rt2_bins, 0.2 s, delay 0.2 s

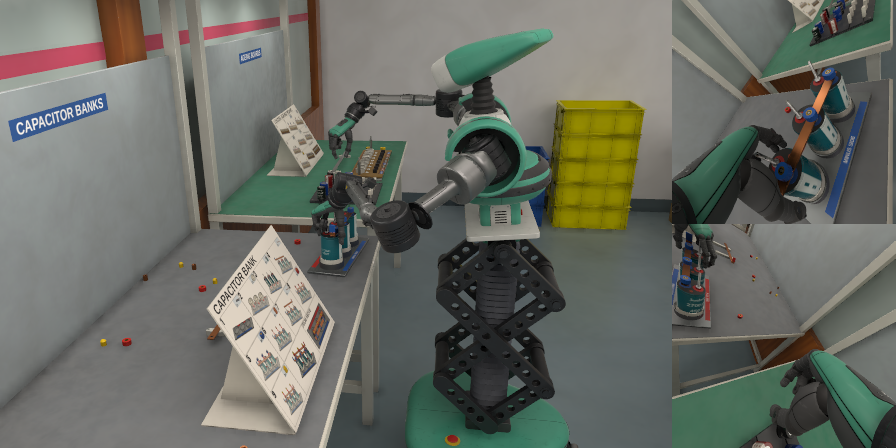R 524 -497 223, 1 0 -100, 76 65 1, 16, tips 15 25 124, 15 69 125, 6 44 74, -10 40 66, -21 39 59. L 465 29 108, 0 -1 -100, -75 66 -1, 80, tips 15 1 124, 24 -94 125, 6 -95 125, -10 -40 66, -21 -39 59. Base. Camera 134 1675 784, 18 -92 -36, -98 -18 -3

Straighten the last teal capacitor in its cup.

0 128 128 128 128 128 128 212 128 128 128 128 128 128 128 128 128 128 128 128 128 128 128 128 128 128 128 128 128 139 128 122 128 128 126 129 128 132 128 128 128 128 128 128 128 128 128 128
